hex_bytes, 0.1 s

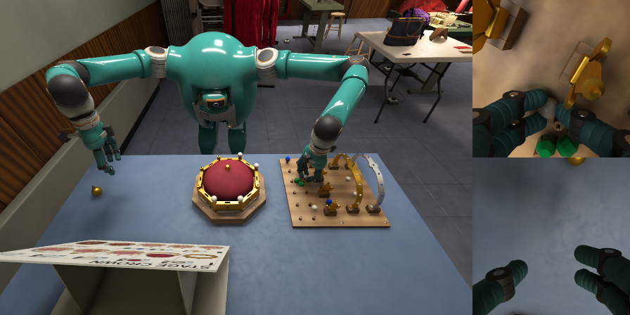R -382 451 447, -1 100 1, -27 -1 96, 40, tips 0 -29 146, 12 28 147, -12 28 147. L 246 591 509, -1 99 11, 42 11 -90, 6, tips 0 12 145, 12 -11 146, -12 -11 146. Base. Camera 1421, -1 70 72, 100 2 0

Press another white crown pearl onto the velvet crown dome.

800800800800800800AE78008008008008008008008008007EF7FC78880080682BFFF800800800800800800800800800800800800
